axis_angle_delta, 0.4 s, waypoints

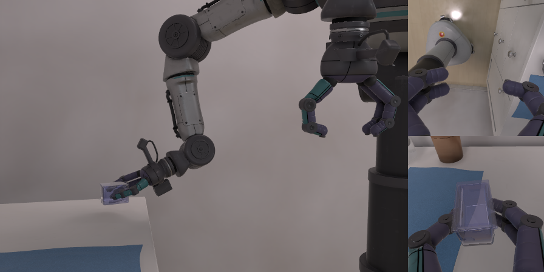R 243 -437 89, 79 -49 -37, -53 -85 -1, 22, tips 0 -17 95, 8 16 96, -8 16 96. L 348 12 233, 0 1 -100, 72 -70 -1, 44, tips 0 28 84, 8 -27 85, -8 -27 85. Camera 812 160 294, -81 -57 -12, -57 82 -1

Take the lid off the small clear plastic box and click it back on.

right position: -0.6 -5.3 -3.4; rotation: 0.00 -0.01 -1.00 12.3; gripper: 0.7; thumb: 0.0 2.8 -1.5; index: 0.0 -2.5 -1.3; middle: 0.0 -2.4 -1.3
left position: 0.0 0.0 0.0; gripper: 4.3; thumb: 0.0 0.0 0.0; index: 0.0 0.0 0.0; middle: 0.0 0.1 0.0
